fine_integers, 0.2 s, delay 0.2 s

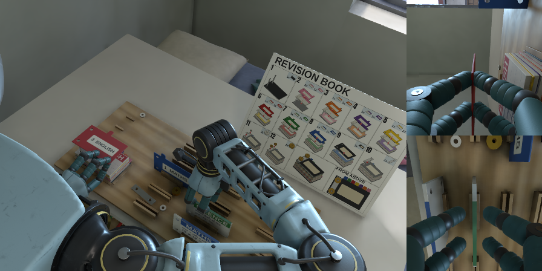R 370 -224 119, 0 0 -100, 100 -8 0, 16, tips 19 -16 131, 19 16 131, -19 17 131, -19 -17 131. L 349 63 91, 100 -6 0, 0 0 -100, 0, tips 19 4 130, 19 -7 130, -19 -7 130, -19 4 130. Base. Camera -67 -373 897, 60 24 -77, 47 -88 9
36964,-22438,11868,-23061,-21310,-41,1640,1872,-1621,13080,1857,1639,13108,-1857,1652,13078,-1857,-1673,13139,34934,6274,9072,-11818,12542,-12532,0,1865,411,13029,1857,-727,13031,-1857,-725,13028,-1857,423,13003,0,0,0

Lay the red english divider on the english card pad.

36958,-22475,8866,-23084,-21335,79,1674,1873,-1673,13093,1857,1699,13105,-1857,1745,13091,-1857,-1667,13139,34912,6241,7899,-12315,12994,-12369,51,1913,-1795,11725,1857,2553,10618,-1857,2599,10631,-1857,-2684,10702,-13,3,-1
